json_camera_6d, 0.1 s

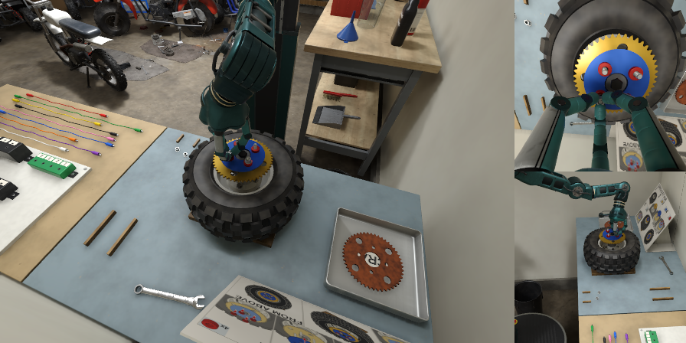R -66 -48 552, -1 64 77, 73 53 -43, 7, tips 0 -11 151, 10 6 152, -11 6 152. Base. Camera 615, 1 -64 -77
{"arm": {"position": [-0.066, -0.048, 0.552], "rotation": [0.682, -0.558, 0.472, 0.731, 0.532, -0.428], "gripper": 0.007, "thumb": [0.000, -0.011, 0.151], "index": [0.010, 0.006, 0.152], "middle": [-0.011, 0.006, 0.152]}, "base": [0.000, 0.000, 0.000]}

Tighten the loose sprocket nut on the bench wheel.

{"arm": {"position": [-0.067, -0.048, 0.550], "rotation": [0.632, -0.591, 0.501, 0.775, 0.491, -0.397], "gripper": 0.000, "thumb": [0.000, -0.010, 0.150], "index": [0.008, 0.004, 0.150], "middle": [-0.008, 0.004, 0.150]}, "base": [0.000, 0.000, 0.000]}
